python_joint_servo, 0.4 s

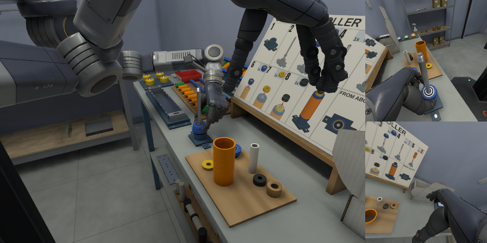R joints -64 82 50 100 -69 -98 -24, 491 -57 306, 0 0 -100, 100 0 0, 96, tips 15 -12 123, 21 106 124, 4 106 125, -13 107 122, -28 104 102. L joints 67 59 -78 73 103 -95 -52, 407 273 57, -43 -19 -88, -39 92 -1, 23, tips 18 -19 124, 17 -70 125, 6 -45 63, -10 -43 56, -22 -42 51. Torso joints 601. Base. Camera 379 -351 412, -4 88 -48, 100 1 -7
right.servo_j([-1.123, 1.434, 0.867, 1.740, -1.212, -1.708, -0.414])
right.gripper.move(0.096)
right.move_thumb(0.015, -0.012, 0.123)
right.move_index(0.021, 0.106, 0.124)
right.move_middle(0.004, 0.106, 0.125)
right.move_ring(-0.013, 0.107, 0.122)
right.move_little(-0.028, 0.104, 0.102)
left.servo_j([1.162, 1.034, -1.358, 1.276, 1.792, -1.664, -0.914])
left.gripper.move(0.023)
left.move_thumb(0.018, -0.019, 0.124)
left.move_index(0.017, -0.070, 0.125)
left.move_middle(0.006, -0.045, 0.063)
left.move_ring(-0.010, -0.043, 0.056)
left.move_little(-0.022, -0.042, 0.051)
torso.move(0.601)
base.move(0.000, 0.000, 0.000)

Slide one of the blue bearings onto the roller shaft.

right.servo_j([-1.125, 1.435, 0.864, 1.746, -1.214, -1.711, -0.417])
left.servo_j([1.172, 1.031, -1.360, 1.296, 1.783, -1.664, -0.899])
left.gripper.move(0.026)
left.move_thumb(0.019, -0.016, 0.124)
left.move_index(0.017, -0.072, 0.125)
left.move_ring(-0.010, -0.044, 0.056)
